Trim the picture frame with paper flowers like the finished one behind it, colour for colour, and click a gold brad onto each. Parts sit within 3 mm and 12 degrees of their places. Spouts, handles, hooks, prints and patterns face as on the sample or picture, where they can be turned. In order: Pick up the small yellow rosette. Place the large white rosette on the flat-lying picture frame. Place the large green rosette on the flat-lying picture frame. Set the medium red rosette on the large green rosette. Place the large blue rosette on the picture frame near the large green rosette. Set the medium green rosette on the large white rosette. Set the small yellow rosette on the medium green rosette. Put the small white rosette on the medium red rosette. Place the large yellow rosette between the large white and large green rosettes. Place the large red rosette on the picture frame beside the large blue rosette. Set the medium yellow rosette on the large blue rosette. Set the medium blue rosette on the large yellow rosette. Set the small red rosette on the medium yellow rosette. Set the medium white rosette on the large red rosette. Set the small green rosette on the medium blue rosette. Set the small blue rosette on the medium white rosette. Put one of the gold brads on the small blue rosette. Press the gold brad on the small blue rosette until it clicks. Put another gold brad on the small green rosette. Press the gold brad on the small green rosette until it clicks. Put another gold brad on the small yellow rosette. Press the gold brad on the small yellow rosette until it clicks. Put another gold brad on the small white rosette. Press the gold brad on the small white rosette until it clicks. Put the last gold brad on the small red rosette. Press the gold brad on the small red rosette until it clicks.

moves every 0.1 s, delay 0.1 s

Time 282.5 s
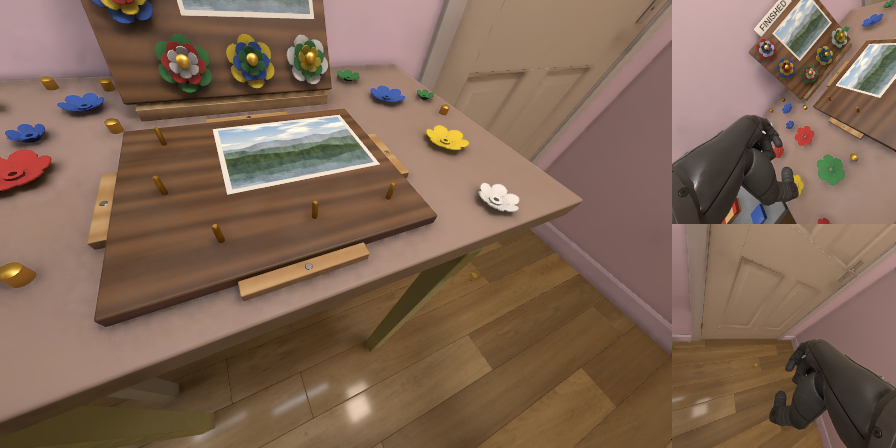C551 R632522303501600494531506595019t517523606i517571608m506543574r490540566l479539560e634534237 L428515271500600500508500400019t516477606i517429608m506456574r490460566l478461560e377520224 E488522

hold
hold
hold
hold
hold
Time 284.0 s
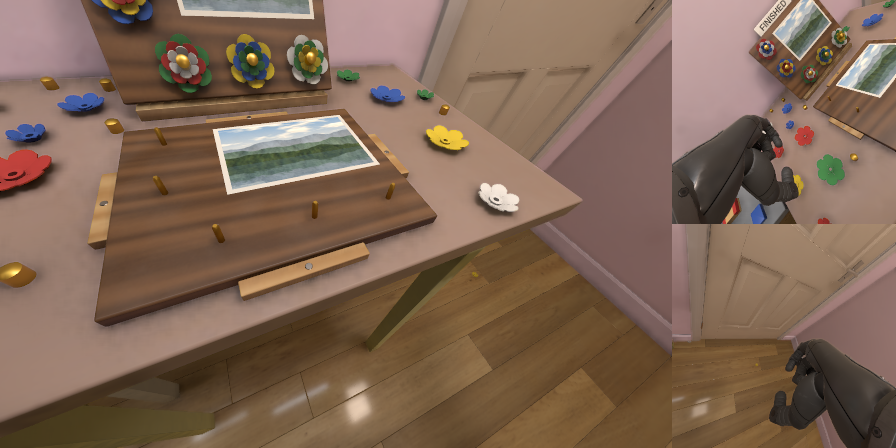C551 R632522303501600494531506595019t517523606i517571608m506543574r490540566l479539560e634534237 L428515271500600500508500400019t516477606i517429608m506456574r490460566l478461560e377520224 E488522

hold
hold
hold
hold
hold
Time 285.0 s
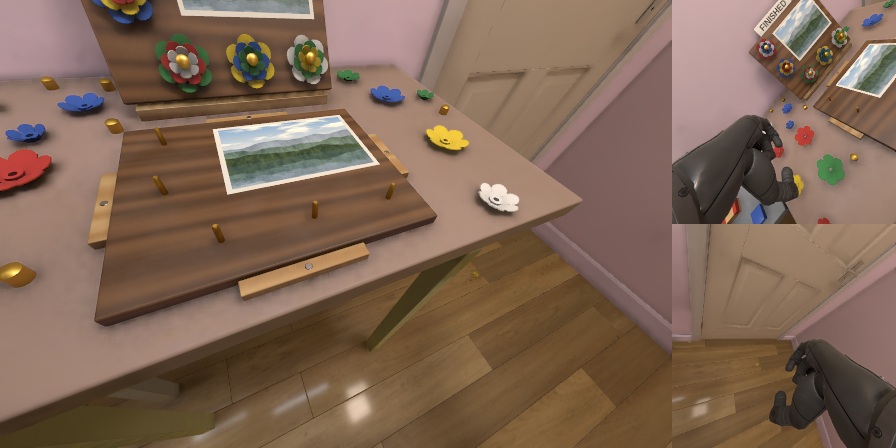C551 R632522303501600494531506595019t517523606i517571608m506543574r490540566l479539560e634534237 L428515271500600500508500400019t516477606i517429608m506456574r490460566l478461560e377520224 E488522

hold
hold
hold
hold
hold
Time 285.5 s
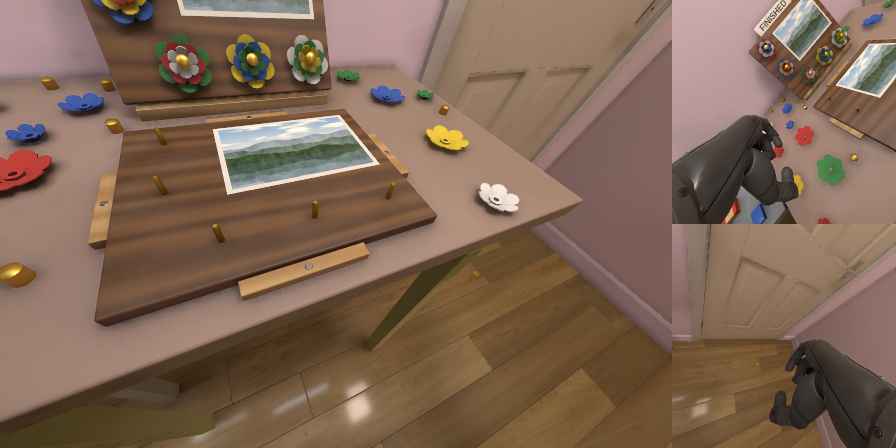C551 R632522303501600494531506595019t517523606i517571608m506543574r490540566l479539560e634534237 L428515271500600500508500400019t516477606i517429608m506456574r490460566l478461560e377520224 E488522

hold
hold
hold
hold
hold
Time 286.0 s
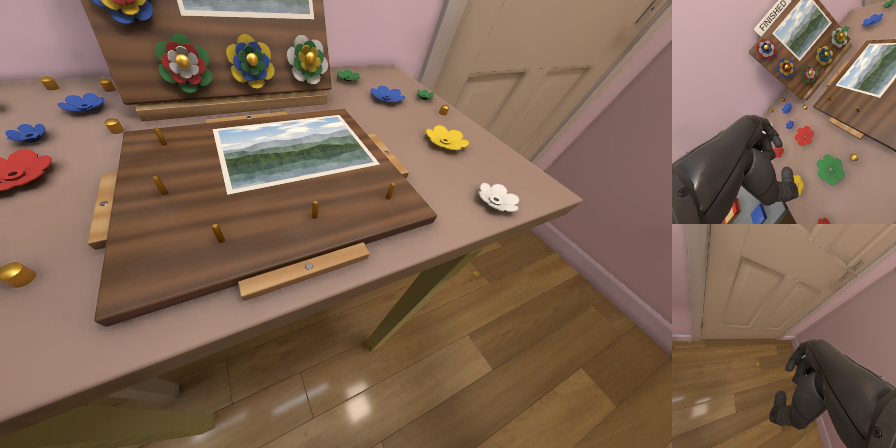C551 R632522303501600494531506595019t517523606i517571608m506543574r490540566l479539560e634534237 L428515271500600500508500400019t516477606i517429608m506456574r490460566l478461560e377520224 E488522

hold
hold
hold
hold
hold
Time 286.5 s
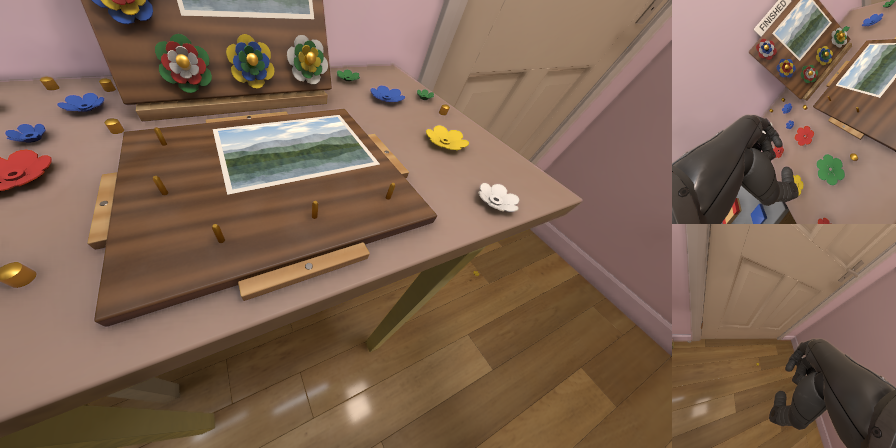C551 R632523303501600494531506595019t517523606i517571608m506543574r490540566l479539560e634534237 L428515271500600500508500400019t516477606i517429608m506456574r490460566l478461560e377520224 E488522

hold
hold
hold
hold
E490502
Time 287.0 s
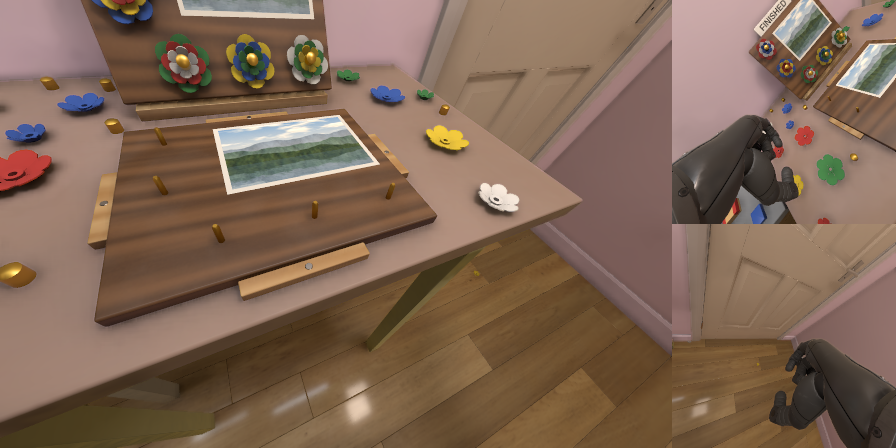C551 R632523303501600494531506595019t517523606i517571608m506543574r490540566l479539560e634534237 L428515271500600500508500400019t516477606i517429608m506456574r490460566l478461560e377520224 E488522

E467506
E435511
E403517
E375522
E357525
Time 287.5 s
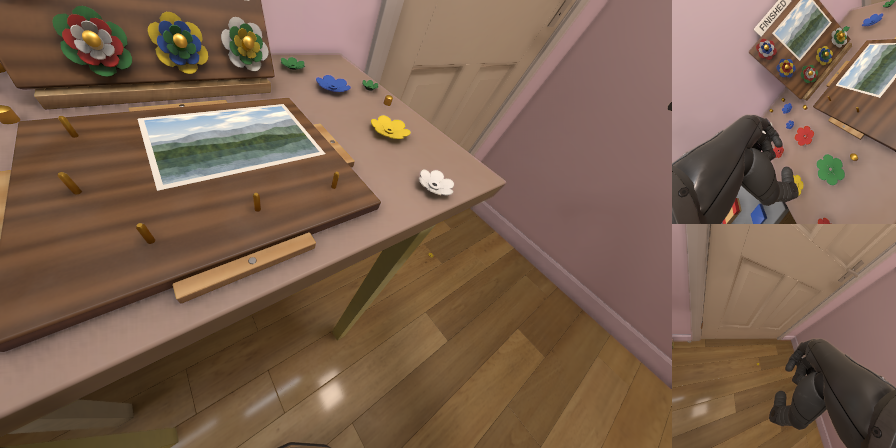C550 R622523320502600494517506598019t517523606i517571608m506543574r490540566l479539560e633535255 L424516259500600500522500403019t516477606i517429608m506456574r490460566l478461560e380520205 E471525

E349526
E354526
E370523
E396519
E429512
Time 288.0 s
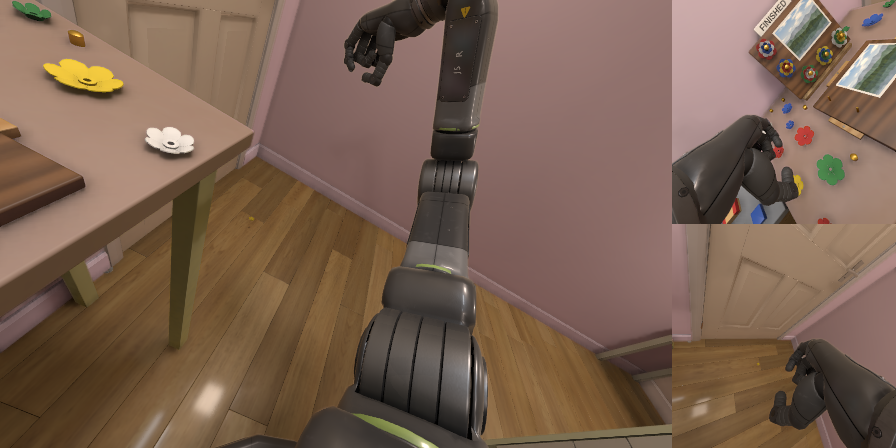C539 R523524380505600497445506583019t517523606i517571608m506543574r490540566l479539560e576535340 L421516201500600500583500444019t516477606i517429608m506456574r490460566l478461560e426521131 E428533

hold
hold
hold
hold
hold
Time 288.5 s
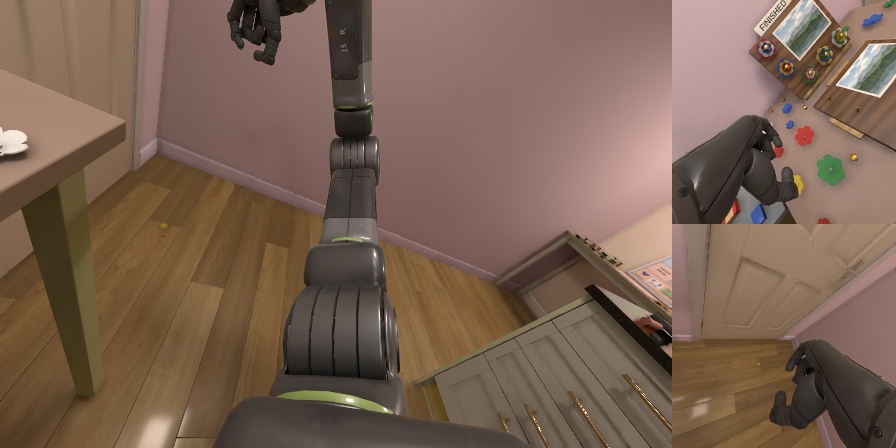C534 R468529384506600499421506561019t517523606i517571608m506543574r490540566l479539560e531541364 L431522181500600500597500475019t516477606i517429608m506456574r490460566l478461560e458526117 E417534

hold
hold
hold
hold
R502502497
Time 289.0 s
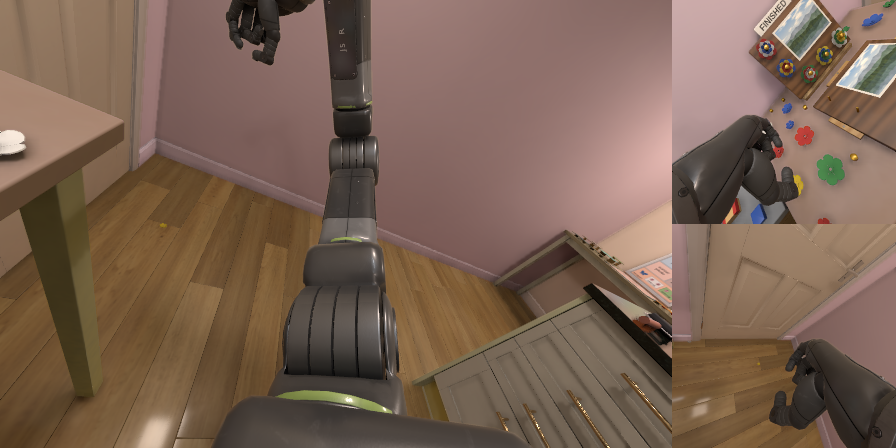C534 R467529384506600499420506560019t517523606i517571608m506543574r490540566l479539560e530541364 L431522181500600500597500475019t516477606i517429608m506456574r490460566l478461560e458526117 E417534

R503507496500501500500
R506515494500503500500
R508522492500505500500
R511532489500507500500
R513539487500508500500e526526499
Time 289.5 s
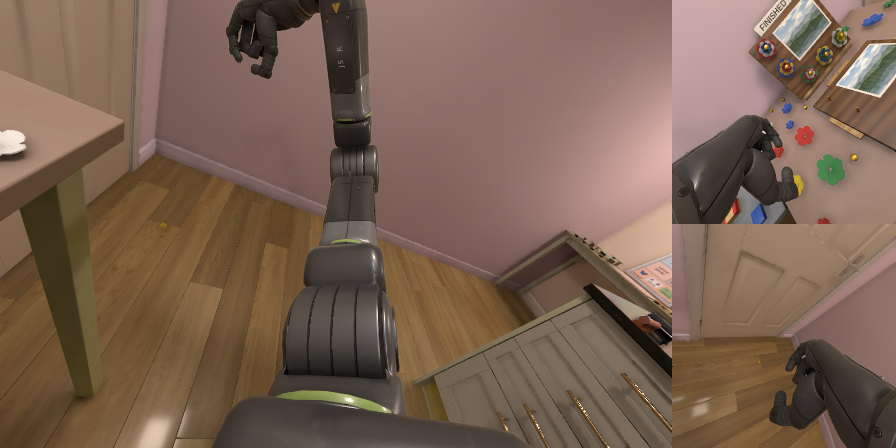C534 R470537382506600499424506564019t517523606i517571608m506543574r490540566l479539560e536548365 L431522181500600500597500475019t516477606i517429608m506456574r490460566l478461560e458526117 E417534

R515546485499510500500
R516548483499510501500
R516550483499510500500
R515550483499510500500
R515550484499510500500
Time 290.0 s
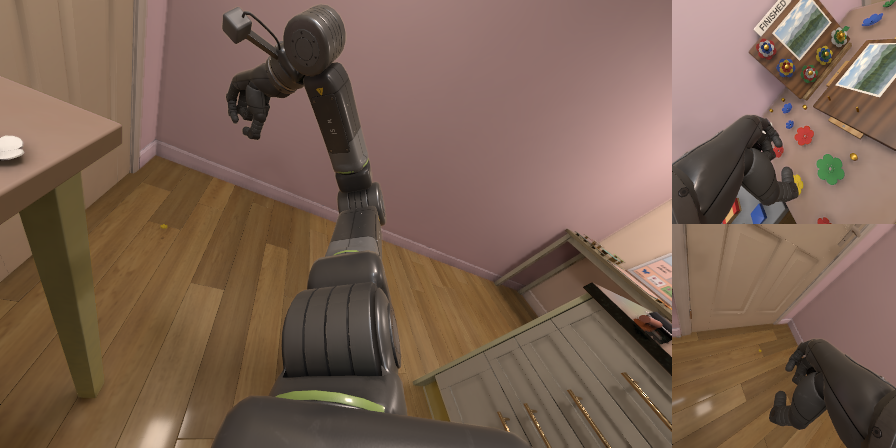C533 R477563368506600497435506576019t517523606i517571608m506543574r490540566l479539560e553564356 L433523175500600500597500476019t516477606i517429608m506456574r490460566l478461560e462527111 E417534

R516550483499510500500e546495483 Le501500500
R517549483499510500500e543491483
R518552482500511500500
R518552482500511501500
R516551484499511500500e523504486
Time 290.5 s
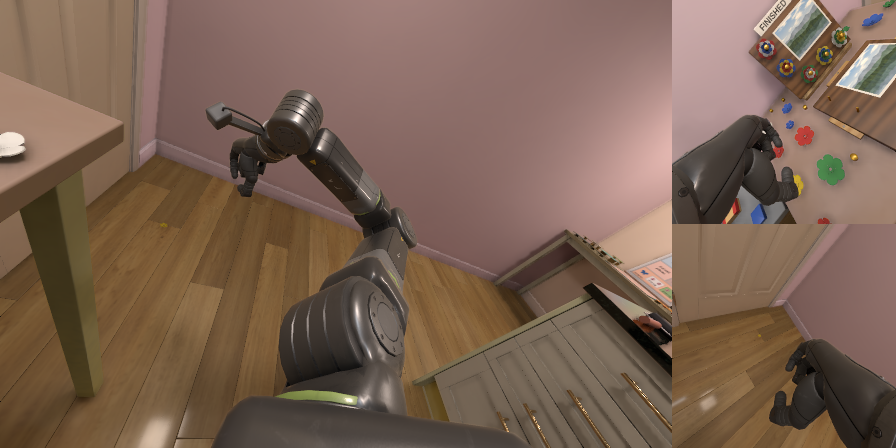C534 R485589365504600495451506587019t517523606i517571608m506543574r490540566l479539560e571564352 L431522181500600500597500475019t516477606i517429608m506456574r490460566l478461560e459526117 E417534

R515550484499511500500e517503489
R515551484499510500500e513503490
R516547483500510501500e511500492
R517551483499510500500e506498496
R516551483499510500500e501498499
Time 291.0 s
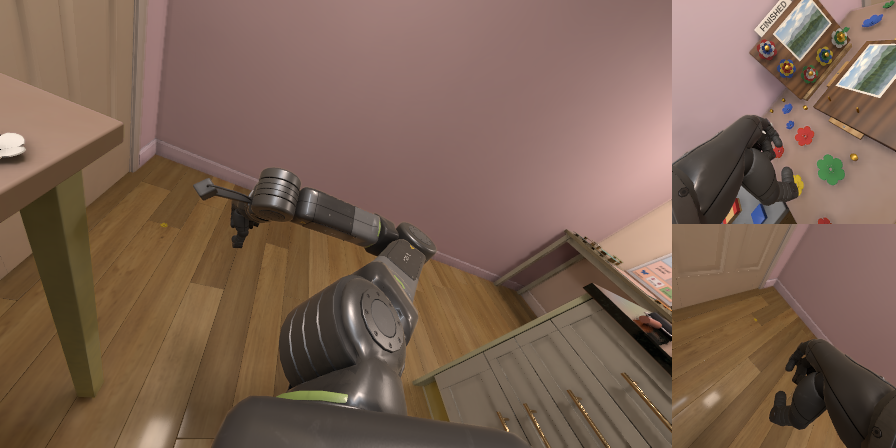C534 R492616357503600493468507595019t517523606i517571608m506543574r490540566l479539560e578565347 L431522181500600500597500475019t516477606i517429608m506456574r490460566l478461560e459526117 E417534

R515550484500510500500e493494506
R516550484500511500500e482485515
R516549484500511500500e469478524
R516550484499511500500e453480529
R515551484499510500500e439489530
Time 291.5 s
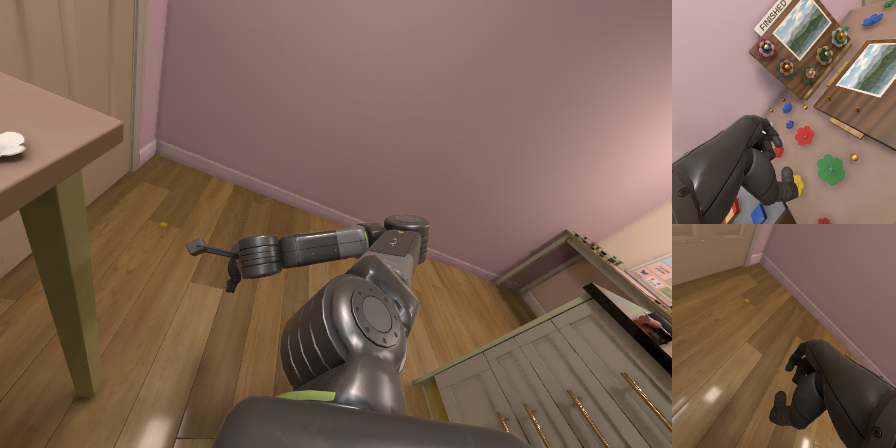C534 R500643349502600492486508599019t517523606i517571608m506543574r490540566l479539560e566557356 L431522181500600500597500475019t516477606i517429608m506456574r490460566l478461560e459526117 E417534

R514550484499511500500e426499528
R514549484499512500500e414507522
R514549485500512499500e410517513
R515550484500511500500
R516551483500510501500
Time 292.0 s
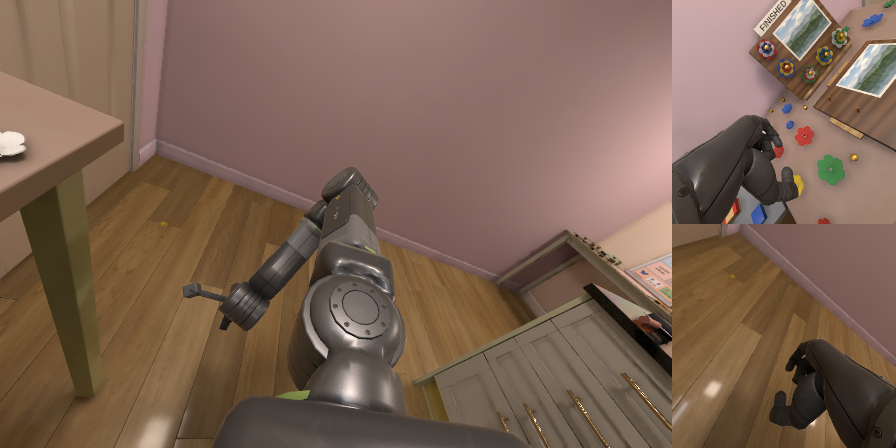C534 R508669341501600491505509599019t517523606i517571608m506543574r490540566l479539560e525563365 L431522181500600500597500475019t516477606i517429608m506456574r490460566l478461560e459526117 E417534

R517550483500510501500
R516550483499511501500e472549482
R516550483499511501500e492549482
R516550483499511500500e503548481
R516550483499510500500e501545478
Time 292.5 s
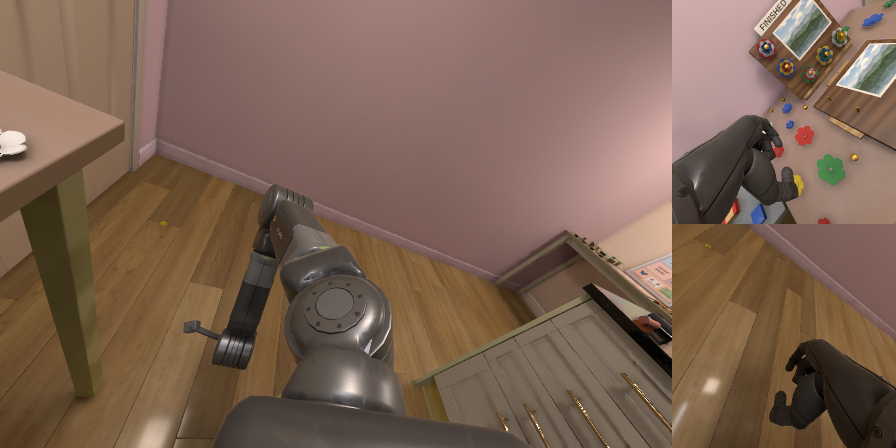C534 R516696332497600491523510597019t517523606i517571608m506543574r490540566l479539560e512588356 L431522181500600500597500475019t516477606i517429608m506456574r490460566l478461560e459526117 E417534

R516549484499510500500
R516550484500510500500
R516550484500510500500
R516550483499511500500
R515547485499510500500
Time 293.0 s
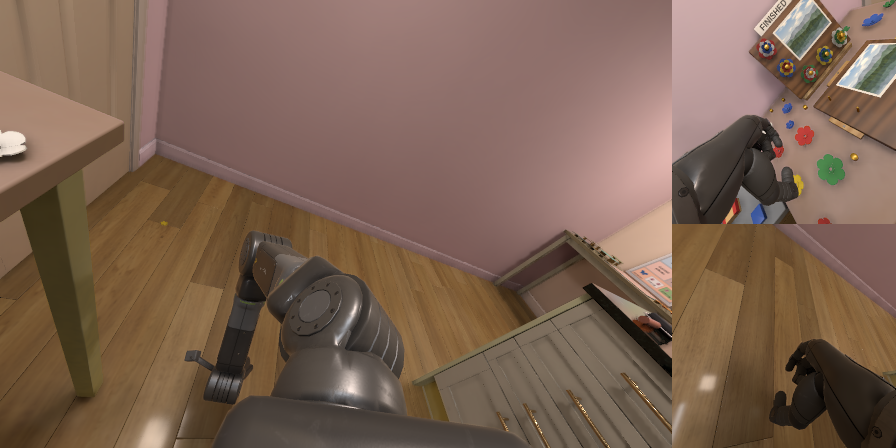C534 R524723323495599490541511591019t517523606i517571608m506543574r490540566l479539560e512610341 L431522181500600500597500475019t516477606i517429608m506456574r490460566l478461560e459526117 E417534

R513543487500509500500
R512536489500507500500
R509528491500506500500
R506518494500504500500
R503511496
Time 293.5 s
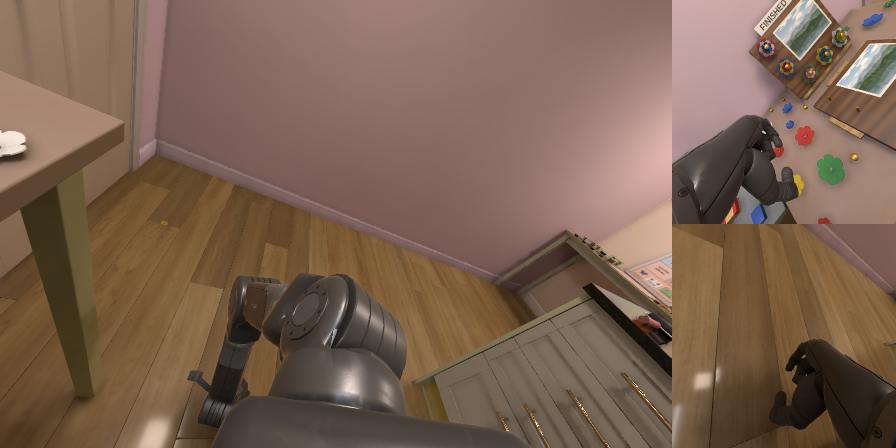C534 R530743317494599490553511584019t517523606i517571608m506543574r490540566l479539560e515622327 L431522181500600500597500475019t516477606i517429608m506456574r490460566l478461560e459526117 E417534

R502504499500501500500
hold
R500499501
hold
hold
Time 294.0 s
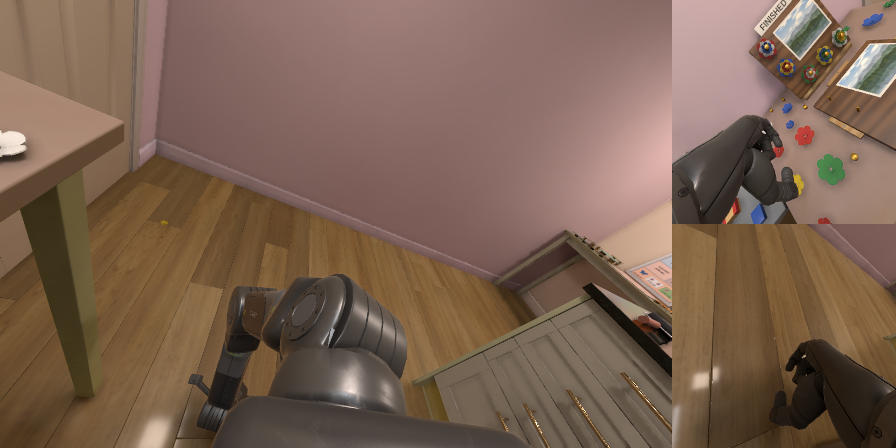C534 R531745317494599490554511583019t517523606i517571608m506543574r490540566l479539560e516623326 L431522181500600500597500475019t516477606i517429608m506456574r490460566l478461560e459526117 E417534

hold
hold
R499500501
Re495500499
hold
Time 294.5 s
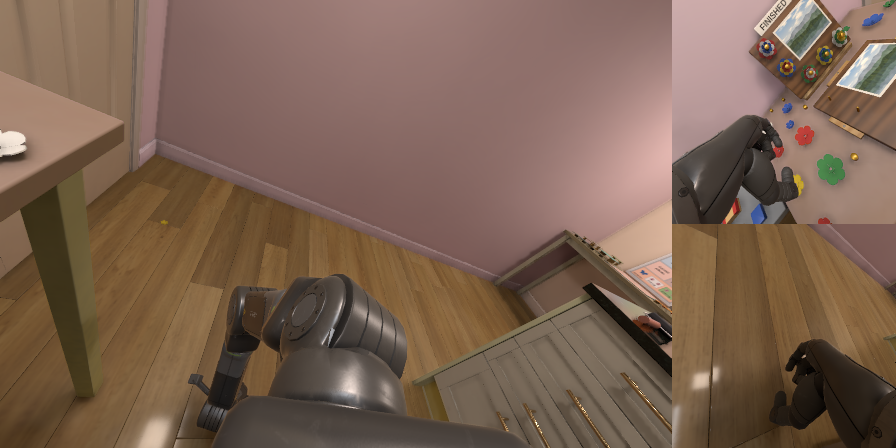C534 R530745317494599491554511583019t517523606i517571608m506543574r490540566l479539560e515623325 L431522181500600500597500475019t516477606i517429608m506456574r490460566l478461560e459526117 E417534

hold
hold
hold
hold
hold
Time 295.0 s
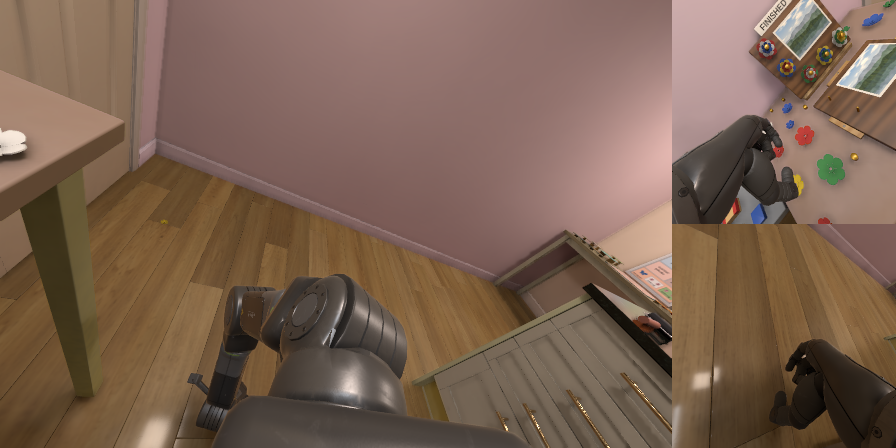C534 R530745317494599490554512583019t517523606i517571608m506543574r490540566l479539560e515623325 L431522181500600500597500475019t516477606i517429608m506456574r490460566l478461560e459526117 E417534

hold
hold
hold
hold
hold
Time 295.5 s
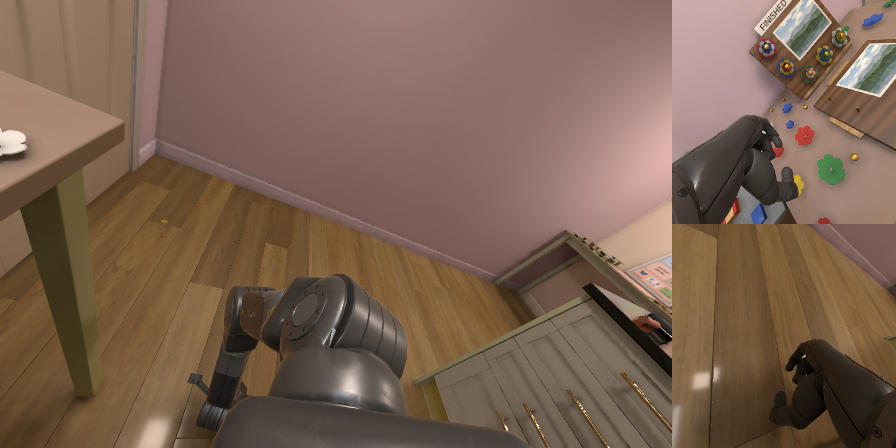C534 R531745317494599490554511583019t517523606i517571608m506543574r490540566l479539560e515623325 L431522181500600500597500475019t516477606i517429608m506456574r490460566l478461560e459526117 E417534

hold
hold
hold
Rt500499503i499503504
Rt501492511i498512513
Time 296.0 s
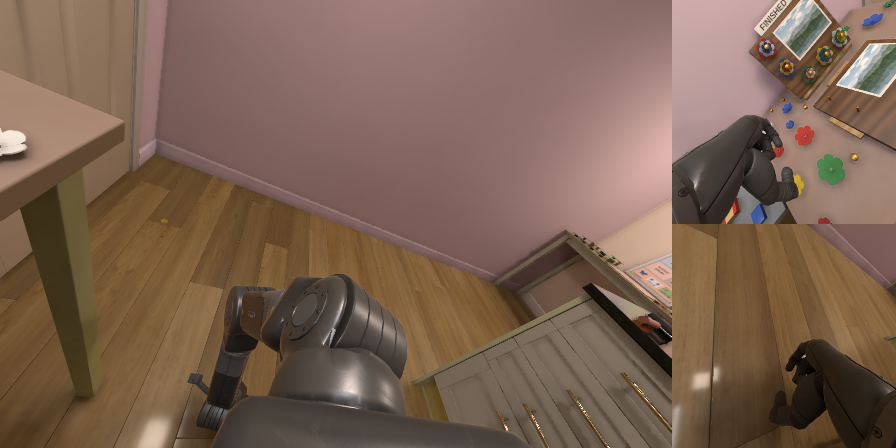C534 R531745317494599490554511583020t517523607i517571608m506543574r490540566l479539560e515623325 L431522181500600500597500475019t516477606i517429608m506456574r490460566l478461560e459526117 E417534

Rt501479517i498524516
Rt501470513i499526511
Rt501474505i501520503
Rt498487500i501510499
Rt497495499
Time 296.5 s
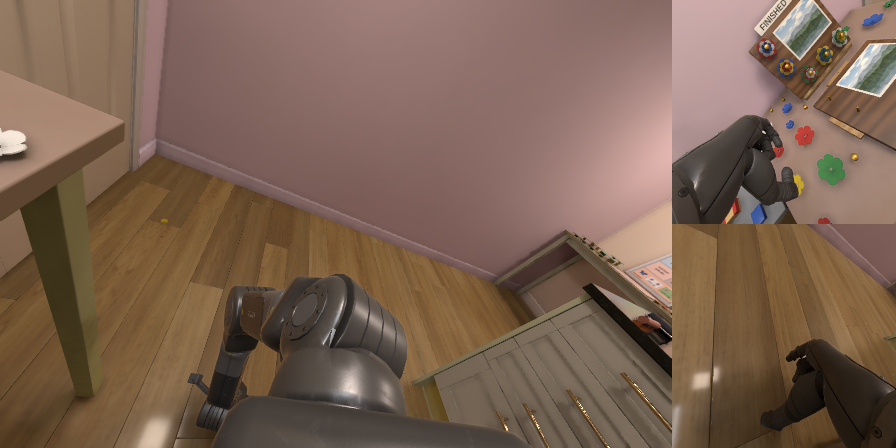C534 R531745317494599490554511583068t518491624i515604624m506543574r490540566l479539560e515623325 L431522181500600500597500475019t516477606i517429608m506456574r490460566l478461560e459526117 E417534

hold
hold
hold
hold
hold
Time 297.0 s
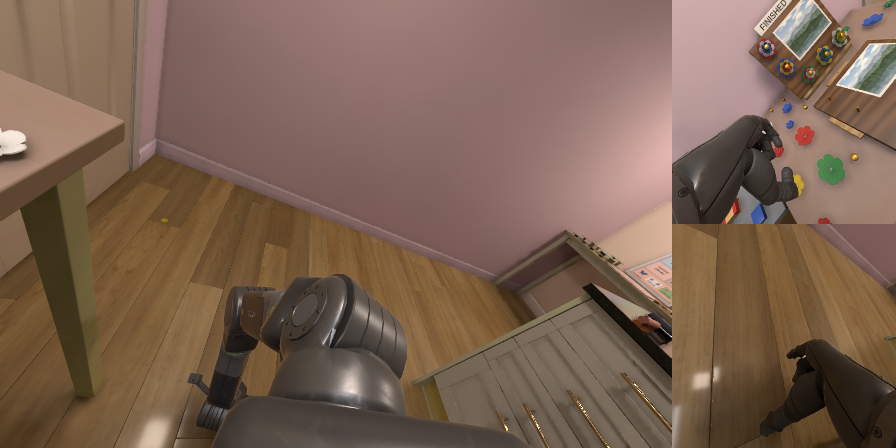C534 R531745317494599490554511583071t515488623i515606624m506543574r490540566l479539560e515623325 L431522181500600500597500475019t516477606i517429608m506456574r490460566l478461560e459526117 E417534

B500497502
B499492504
B498488506
B498484508
B498480510
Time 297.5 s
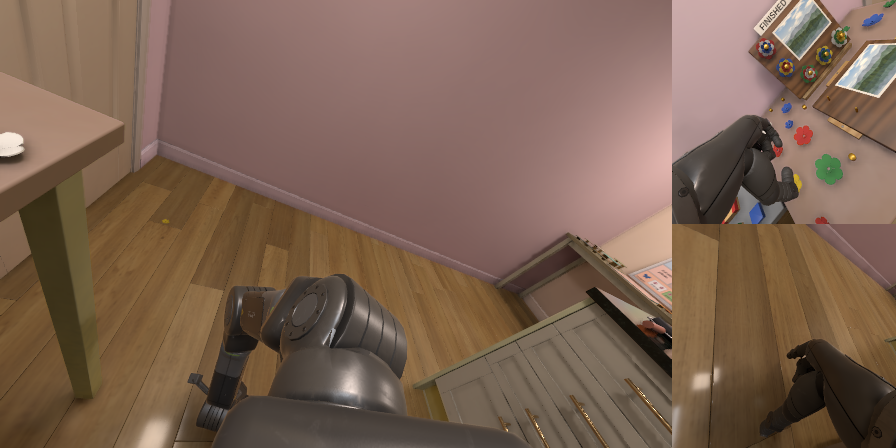C534 R531745319494599490554511584072t515488623i515606624m506543574r490540566l479539560e515623328 L432522182500600500597500476019t516477606i517429608m506456574r490460566l478461560e461526119 E417534

B497475512
B496472513
B496468516
B496464518
B496461520
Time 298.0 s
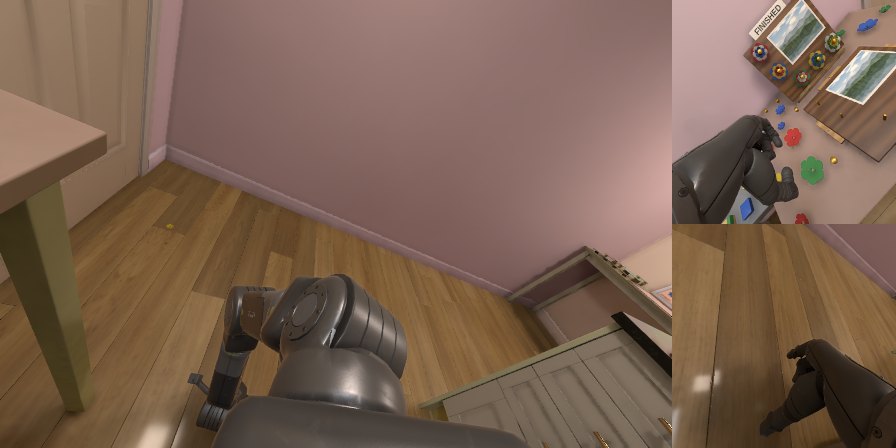C533 R531742317494599490553511584072t515488623i515606624m506543574r490540566l479539560e515621327 L435519179500600500597500477019t516477606i517429608m506456574r490460566l478461560e465524118 E417534

B496457521
B495453523
B495450524
B494448526
B494445528
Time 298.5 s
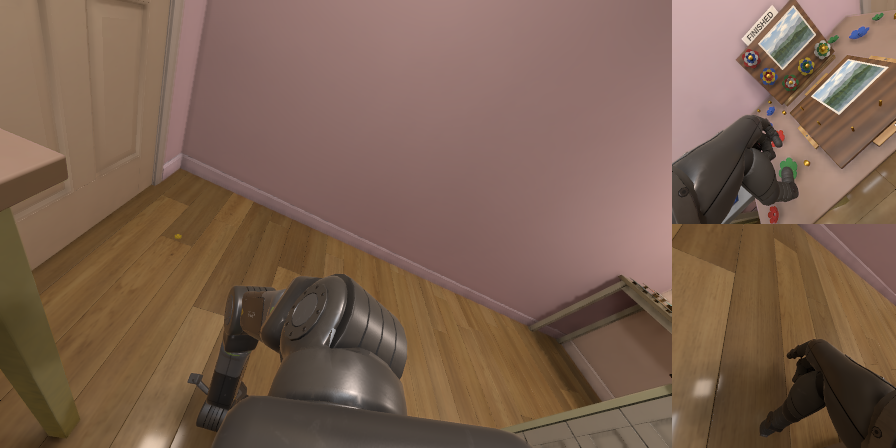C533 R530747319494599490551511585072t515488623i515606624m506543574r490540566l479539560e514625329 L436524179500600500598500478019t516477606i517429608m506456574r490460566l478461560e468528118 E417534

B494442529
B494439530
B494436532
B494435533
B494432534
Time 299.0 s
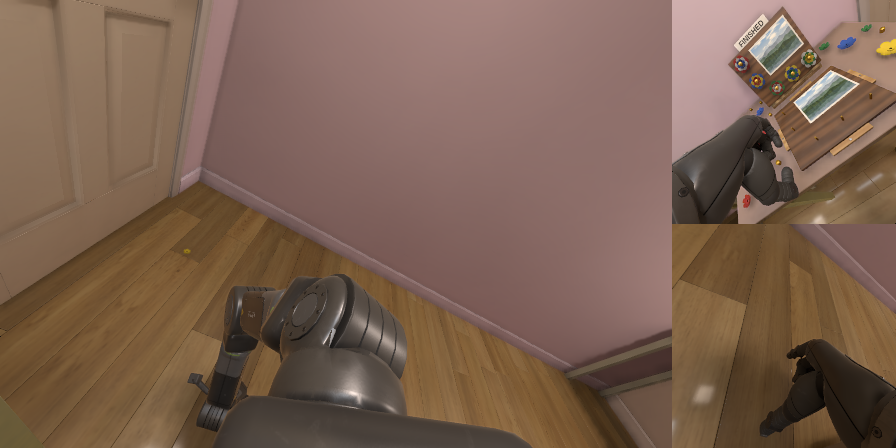C532 R536741324494599490551511585072t515488623i515606624m506543574r490540566l479539560e520620334 L443518184500600500598500479019t516477606i517429608m506456574r490460566l478461560e475523123 E417534

B493430534
B493429535
B493428536
B493427537
B493425537
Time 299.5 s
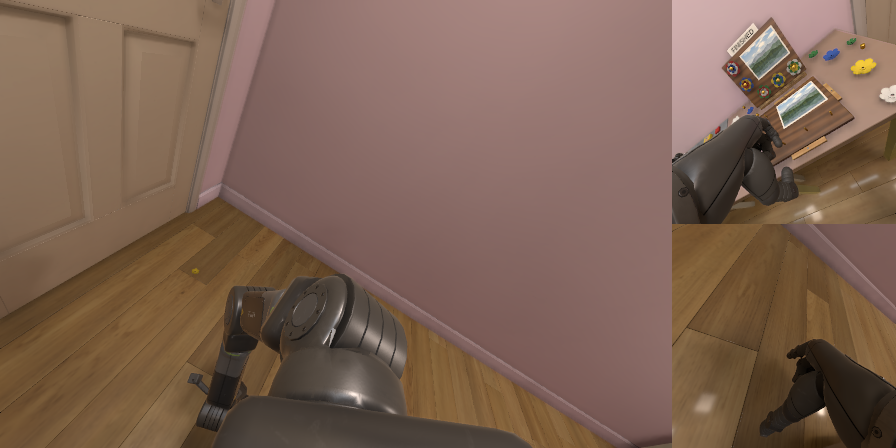C532 R532742320494599490551511585072t515488623i515606624m506543574r490540566l479539560e515621331 L438520180500600500598500479019t516477606i517429608m506456574r490460566l478461560e471524120 E417534

B493424537
B493424537
B493424538
B493425538
B493425538
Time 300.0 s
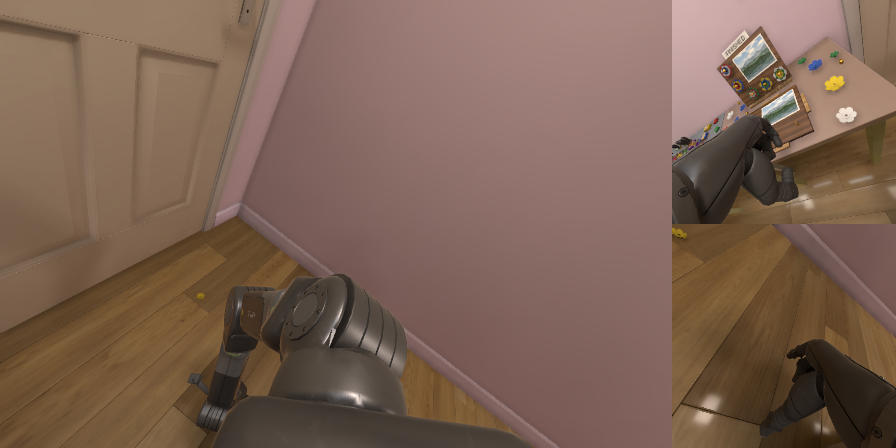C533 R532742319494599490551511585072t515488623i515606624m506543574r490540566l479539560e516620331 L439519179500600500598500479019t516477606i517429608m506456574r490460566l478461560e472523119 E417534

B493426536
B493426536
B493427536
B493428536
B493429535
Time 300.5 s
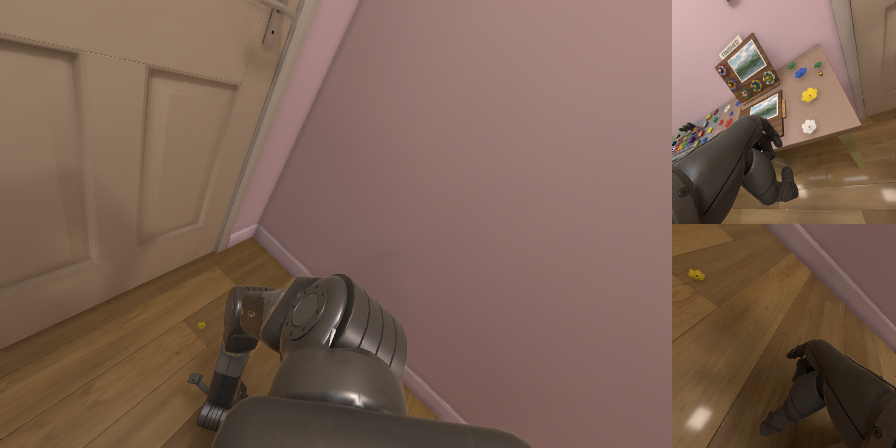C533 R533741319494599490552512585072t515488623i515606624m506543574r490540566l479539560e517620330 L438518180500600500598500478019t516477606i517429608m506456574r490460566l478461560e470523120 E417534

B493431535
B494432534
B494435532
B494437531
B494440530
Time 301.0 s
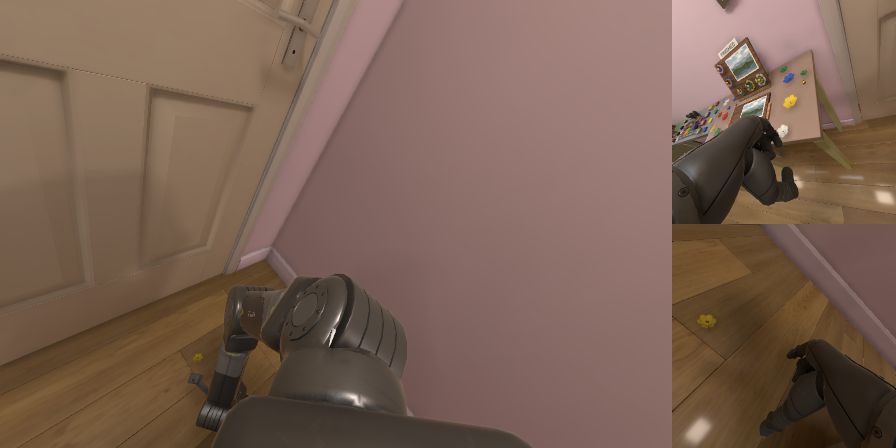C532 R531737318494599490552512585072t515488623i515606624m506543574r490540566l479539560e514616329 L436515179500600500598500478019t516477606i517429608m506456574r490460566l478461560e468519119 E417534

R500499500 B494442529
B494445528
B494447526
B495451524
B495454523
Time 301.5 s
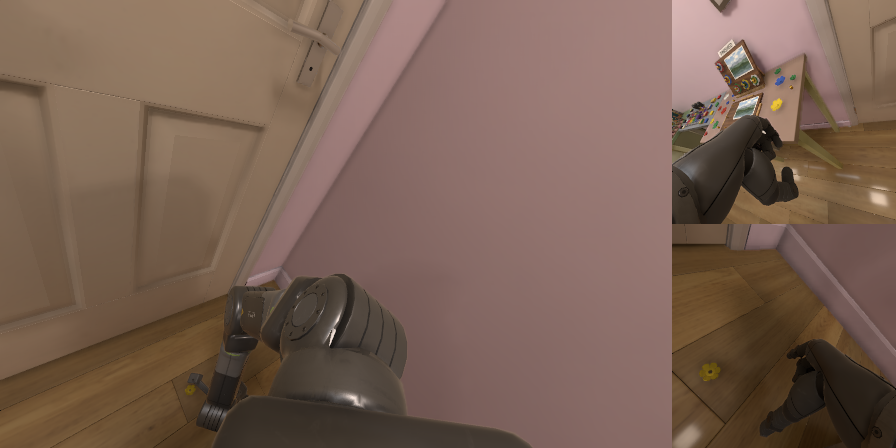C534 R532741315494599490553512584072t515488623i515606624m506543574r490540566l479539560e516620325 L435518177500600500597500477019t516477606i517429608m506456574r490460566l478461560e466523115 E417534

B496458521
B496461519
B496465517
B496469516
B497473514
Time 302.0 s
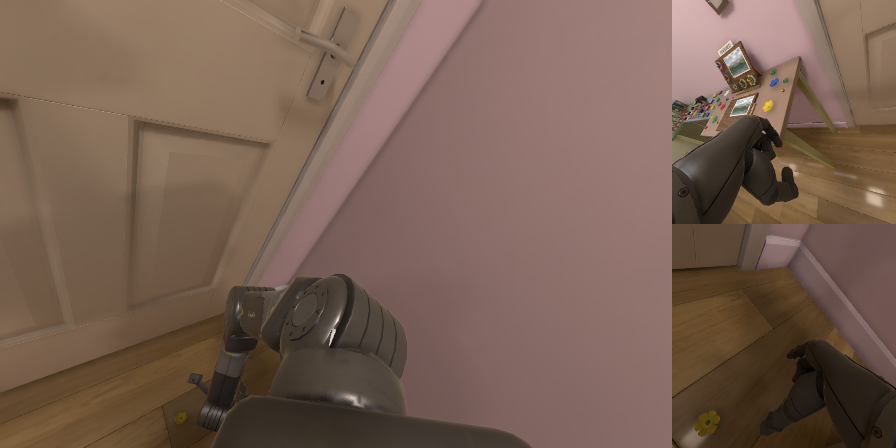C533 R535743317494599490554512584072t515488623i515606624m506543574r490540566l479539560e519622327 L436520181500600500597500476019t516477606i517429608m506456574r490460566l478461560e466525118 E417534

B497477512
B498481509
B498485507
B499489506
B499493504
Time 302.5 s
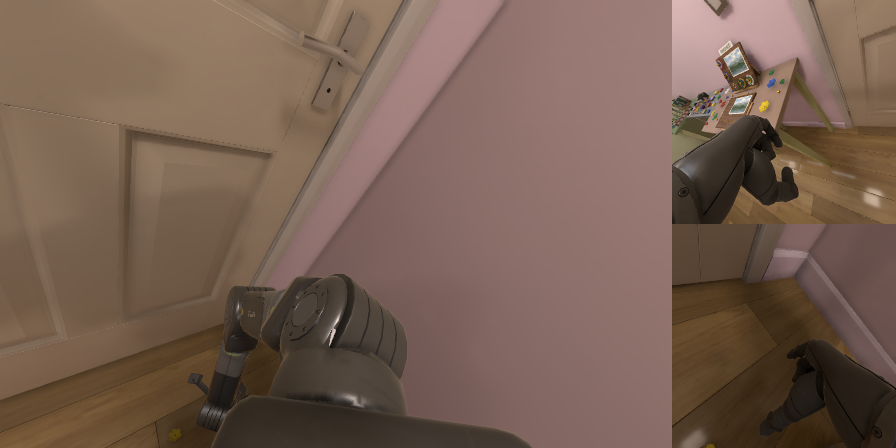C533 R535743314494599490553512584072t515488623i515606624m506543574r490540566l479539560e519621323 L438520177500600500597500477019t516477606i517429608m506456574r490460566l478461560e467524114 E417534

hold
hold
hold
hold
hold
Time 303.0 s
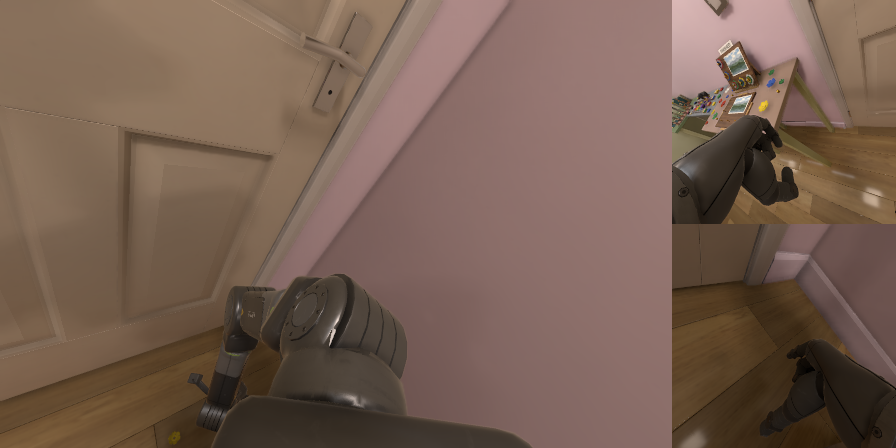C532 R535738310494599490553511584072t515488623i515606624m506543574r490540566l479539560e519616318 L438515173500600500597500476019t516477606i517429608m506456574r490460566l478461560e466519109 E417534

hold
hold
hold
hold
hold
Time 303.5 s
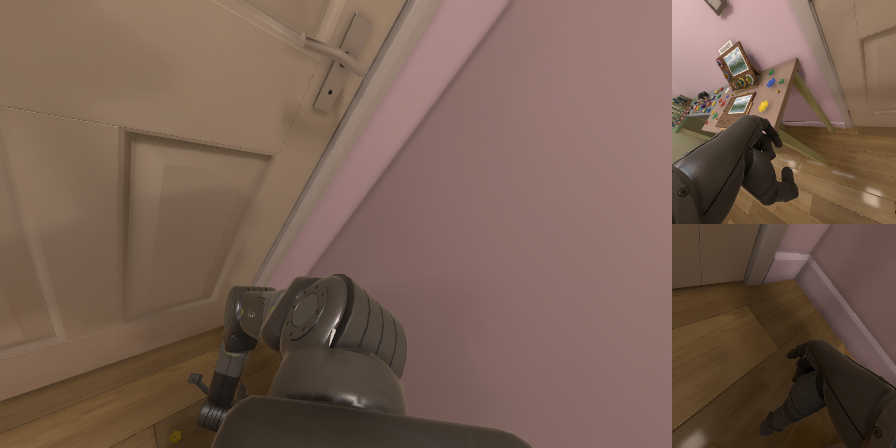C533 R535743313494599490553511584072t515488623i515606624m506543574r490540566l479539560e519621322 L438520176500600500597500476019t516477606i517429608m506456574r490460566l478461560e466524113 E417534

hold
hold
hold
hold
hold
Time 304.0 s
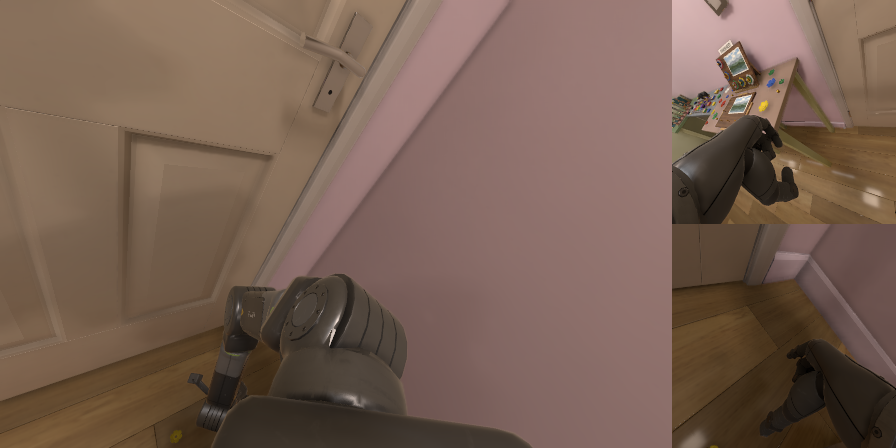C533 R535743313494599490553511584072t515488623i515606624m506543574r490540566l479539560e519621322 L438520176500600500597500476019t516477606i517429608m506456574r490460566l478461560e466524113 E417534

Rt500504501i500491502
Rt500509501i500485502
R500500500t500511501i500484501
Rt500513500i500489500
Rt500512500i500489500
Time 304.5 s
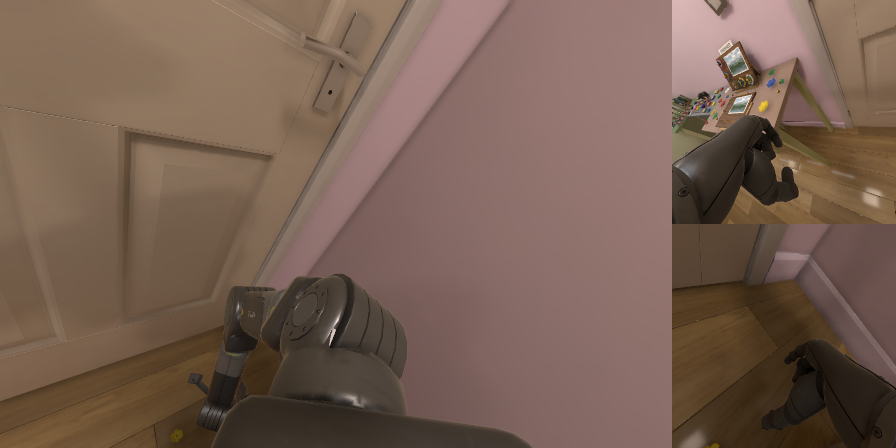C533 R535743314494599490553511584053t515498624i515589626m506543574r490540566l479539560e519621322 L438520176500600500597500476019t516477606i517429608m506456574r490460566l478461560e466524113 E417534

Rt500512500i500488500
Rt500512500i500489500
Rt500511500i500495500
Rt500499500
Rt500500499i500496500m500500499r500500498l500500499
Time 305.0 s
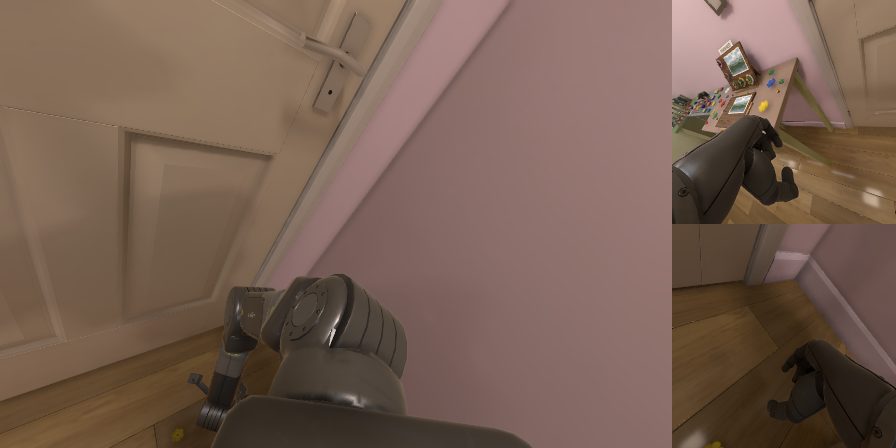C533 R535743313494599490553511584028t515516624i515575626m506543574r490540566l479539560e519621322 L438520176500600500597500476019t516477606i517429608m506456574r490460566l478461560e466524113 E417534

Rt500501500i500498500m500500501r500500499l501500500
Rt500505500m500500501l501500500
Rt500505501m500500501r500500501
Rt500502500i500497499m500500499r500501500
Ri500499500m500501500r500500501
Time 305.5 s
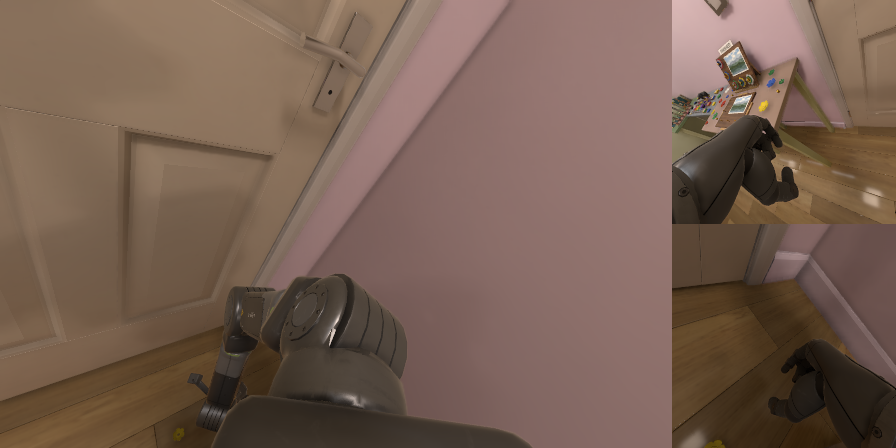C533 R535743313494599490553511584025t515519625i515574626m506543574r490540566l479539560e519621322 L438520176500600500597500476019t516477606i517429608m506456574r490460566l478461560e466524113 E417534

R500500500t500501500
R500502500i500501500
R500503500
R500504500
R500504500m500499500
